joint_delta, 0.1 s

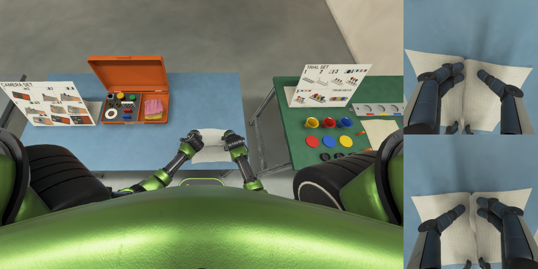R joints -15 -19 97 -13 -40 -160, 384 -159 16, -1 0 -100, -100 -3 1, 20, tips 0 -19 144, 12 19 145, -12 18 145. L joints -38 -10 90 -31 -53 -126, 383 39 17, -3 0 -100, 100 6 -3, 23, tips 0 20 145, 12 -21 146, -12 -19 146. Torso joints 823. Base. Head 0 69. Camera 87 0 953, 36 0 -93, 0 -100 0

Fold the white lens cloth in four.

R504510492507494491484t500508497i500492498m500492498 L503502496510497492482t500488496i500510497m500509497 E500499
